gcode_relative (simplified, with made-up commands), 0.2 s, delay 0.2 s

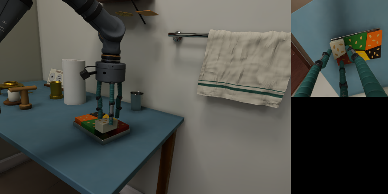R 538 -153 87, 0 0 -100, -32 95 0, 56. Camera 113 -524 324, 85 46 -26, 49 -87 8

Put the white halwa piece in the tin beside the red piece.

G91 G1 X0.5 Y1.0 Z-8.8 A0.0 B0.0 C0.0 S55.0
